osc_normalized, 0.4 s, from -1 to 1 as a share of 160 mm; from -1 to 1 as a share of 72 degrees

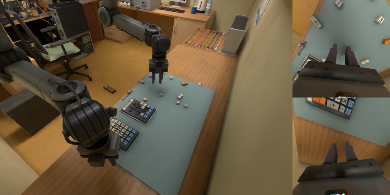R 348 -270 100, 0 1 -100, 87 49 0, 28. L 273 199 68, 0 0 -100, 86 51 0, 28. Base. Camera 526 -348 537, -36 61 -71, 85 52 2

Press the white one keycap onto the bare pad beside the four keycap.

[0.000, 0.000, 0.000, 0.000, 0.000, 0.000, 0.40, -0.116, 0.668, -0.020, 0.001, -0.001, -0.386, 0.40, 0.000, 0.000, 0.000]
